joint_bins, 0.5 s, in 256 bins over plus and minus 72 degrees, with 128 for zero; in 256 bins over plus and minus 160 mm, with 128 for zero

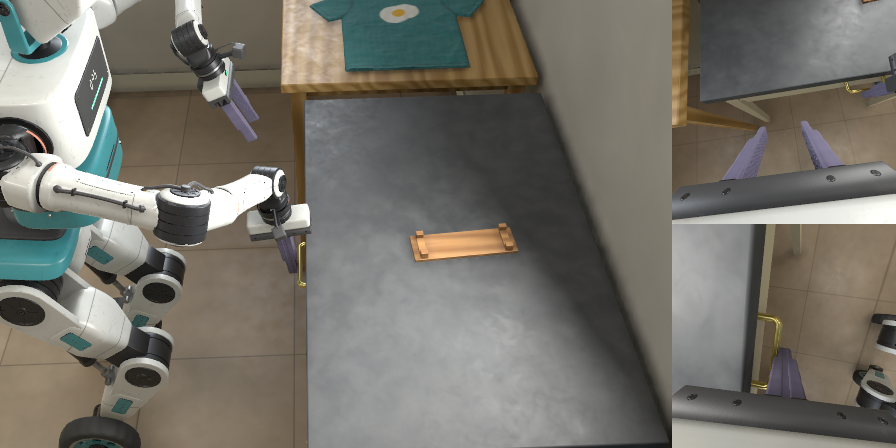R joints 86 18 -118 85 -101 58 -18, 500 -83 679, 14 0 -99, -99 -2 -14, 0. L joints 90 55 -94 138 -118 85 85, 406 192 857, 41 1 -91, 1 -100 0, 60. Torso joints 288. Base. Camera 600 -1196 1962, 0 70 -72, 100 -1 -1

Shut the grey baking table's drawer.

127 127 129 124 130 128 125 0 128 128 128 128 128 128 128 120 128 128 128 128
